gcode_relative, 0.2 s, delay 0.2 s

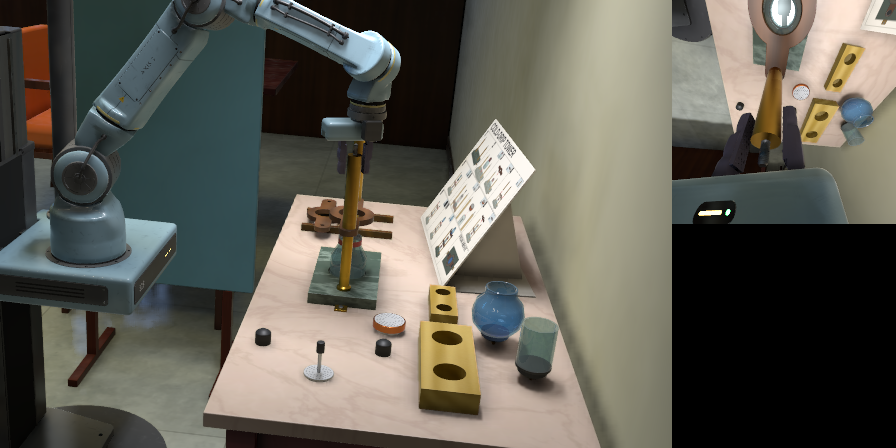R 598 -51 266, 0 0 -100, 92 38 0, 34. Camera 671 -1547 702, -7 94 -35, 99 10 7

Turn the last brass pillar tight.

G91 G1 X-5.5 Y2.6 Z0.4 A0.0 B0.0 C23.8 S33.9
